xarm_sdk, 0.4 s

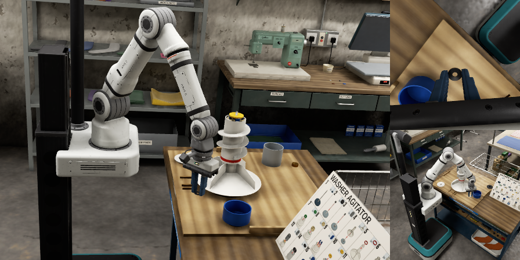R 358 -345 128, 0 0 -100, -73 69 0, 21. Base. Camera 88 -1752 917, 16 91 -37, 99 -13 9
arm.set_servo_cartesian([357.8, -345.3, 128.1, -179.9, -0.2, -133.4])
arm.set_gripper_position(166)
base.move(0.0, 0.0, 0.0)

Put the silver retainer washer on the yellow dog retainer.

arm.set_servo_cartesian([407.5, -271.6, 217.8, -180.0, 0.1, -133.4])
arm.set_gripper_position(126)
base.move(0.1, 0.0, 0.0)
